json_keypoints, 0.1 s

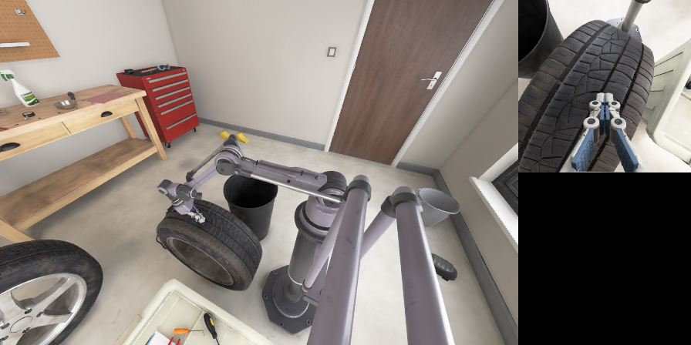R 511 74 673, -41 -15 -90, -49 87 8, 0. Camera 36 403 1396, 33 -69 -64, -90 -43 0
{"arm": {"points": [560.1, 91.5, 781.0, 516.1, 64.9, 672.2, 506.3, 82.3, 673.7]}}

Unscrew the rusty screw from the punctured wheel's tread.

{"arm": {"points": [560.3, 91.7, 784.9, 521.6, 59.2, 674.6, 504.5, 89.6, 677.2]}}
